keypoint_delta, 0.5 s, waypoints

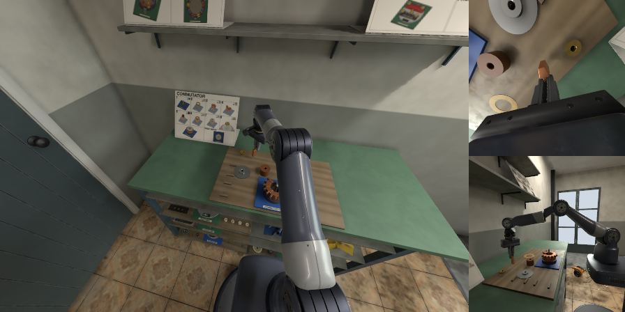R 128 602 646, 0 100 1, -69 -1 72, 5. Base. Camera 690, 0 72 69, 100 0 0

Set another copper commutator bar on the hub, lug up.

R531462396503501510499501485 B500500500
